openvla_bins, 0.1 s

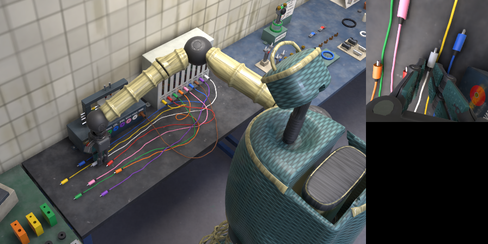R -353 153 1803, -9 68 73, -68 -58 46, 18. Base. Camera 2312, 7 -67 -74

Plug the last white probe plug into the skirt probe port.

129 129 127 128 128 128 42 128 128 128
